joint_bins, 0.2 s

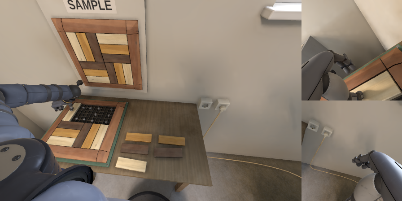R joints 102 95 -69 134 -92 85 -141, 379 -364 384, 0 0 -100, 100 0 0, 96, tips 15 -12 123, 21 106 124, 4 106 125, -13 107 122, -28 104 102. L joints 74 80 -113 78 48 -75 128, 350 718 58, -6 18 -98, 32 -93 -19, 50, tips 16 -16 125, 24 -80 126, 6 -81 125, -10 -40 66, -22 -40 59. Torso joints 763. Base. Head 24 47. Camera 121 27 655, 62 28 -73, 41 -91 0

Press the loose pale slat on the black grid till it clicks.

128 134 127 127 130 124 122 255 128 128 128 128 128 128 128 128 128 128 128 128 128 128 128 136 141 133 157 116 114 127 158 128 130 128 128 128 128 128 128 128 128 128 128 128 128 128 128 128 128 128 128 128
